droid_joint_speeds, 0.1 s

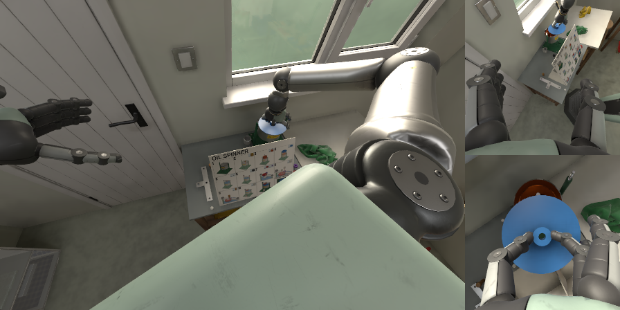R joints 99 74 -119 106 -68 -31 -103, 494 -540 258, 26 -40 -88, -74 -66 8, 24, tips 0 -22 144, 23 78 145, 0 20 146, -23 78 145. L joints 72 61 -38 130 -67 19 173, 457 86 586, 23 -78 -59, -97 -15 -18, 126, tips 0 76 145, 23 -74 147, 0 -74 147, -23 -74 147. Torso joints 844. Base. Camera 113 -39 837, 46 -30 -84, -54 -84 0

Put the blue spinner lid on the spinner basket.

[-0.05, -0.10, 0.04, -0.51, 0.22, 0.20, -0.42, 0.92, 0.000, 0.000, 0.000, 0.000, 0.000, 0.000, 0.000, 0.000, 0.000, 0.000, 0.000, 0.000, 0.00, 0.00, 0.00, 0.00, 0.00, 0.00, 0.00, 0.00, 0.000, 0.000, 0.000, 0.000, 0.000, 0.000, 0.000, 0.000, 0.000, 0.000, 0.000, 0.000, 0.000, 0.000, 0.000, 0.00]
